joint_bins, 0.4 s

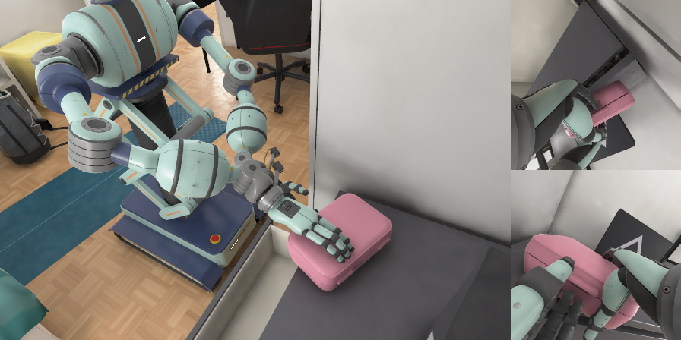R joints 87 30 -114 69 18 -43 107, 787 -234 748, 47 -1 -88, 86 -23 46, 96, tips 4 -24 116, 21 131 106, 4 135 105, -12 133 103. L joints 62 -9 -93 48 -33 -42 -70, 724 -162 777, 82 -26 51, -47 20 86, 44, tips 15 -17 124, 21 -76 125, 4 -76 125, -12 -77 121. Torso joints 242. Camera 923 -615 1385, -43 57 -70, 85 51 -10

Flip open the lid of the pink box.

128 135 134 146 101 111 149 255 128 163 131 128 128 128 128 128 128 128 128 128 128 128 128 128 128 128 128 115 128 128 128 128 128 128 128 128 128 128 128 128 128
